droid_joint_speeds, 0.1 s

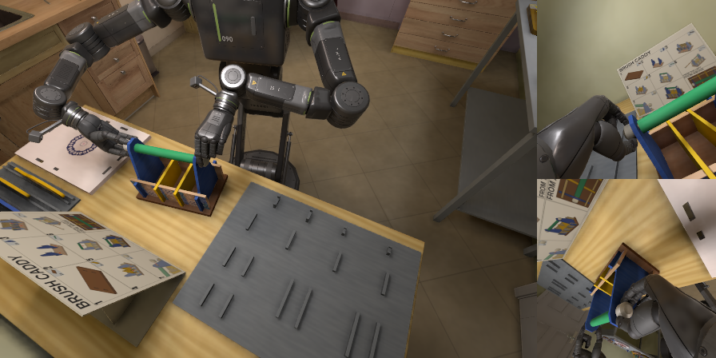R joints 48 64 -50 87 124 -73 105, 463 -247 177, 8 100 1, -3 1 -100, 21, tips 15 28 124, 21 64 126, 4 63 125, -12 59 121, -28 61 110. L joints 68 26 -81 121 10 -86 86, 476 -9 185, 41 -17 -90, -90 6 -42, 14, tips 15 -25 124, 15 -64 125, 7 -45 63, -10 -43 56, -22 -42 51. Torso joints 347. Base. Camera 868 255 720, -56 -12 -82, -19 98 -1

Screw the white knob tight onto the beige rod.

[0.41, -0.49, -0.24, -0.89, 0.33, -1.15, 0.99, 0.94, 0.000, 0.000, 0.000, 0.000, 0.000, 0.000, 0.000, 0.000, 0.000, 0.000, 0.000, 0.000, 0.000, 0.000, 0.000, 0.00, 0.00, 0.00, 0.00, 0.00, 0.00, 0.00, 1.00, 0.000, 0.000, 0.000, 0.000, 0.000, 0.000, 0.000, 0.000, 0.000, 0.000, 0.000, 0.000, 0.000, 0.000, 0.000, 0.000, 0.000, 0.000, 0.00]
